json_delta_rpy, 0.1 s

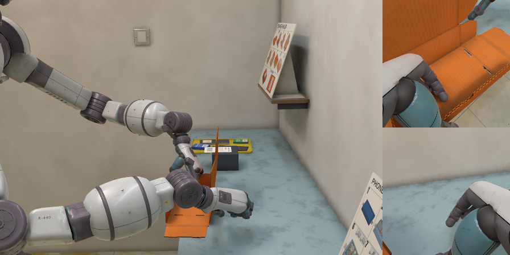R 795 -252 811, 23 65 -72, 95 -31 2, 35, tips 21 20 154, 21 96 155, 8 54 93. L 659 10 791, -46 -17 -87, -79 53 31, 26, tips 22 -25 154, 23 -89 154, 9 -54 91. Base. Camera 504 -1457 1388, 14 96 -24, 99 -15 -3

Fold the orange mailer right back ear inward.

{"right": {"position": {"x": -5.4, "y": 10.9, "z": -0.8}, "rotation": {"roll": 0.9, "pitch": 0.2, "yaw": -0.5}}, "left": {"grip": 0.23, "thumb": {"thumb_x": -0.4, "thumb_y": 1.1, "thumb_z": 0.6}}}
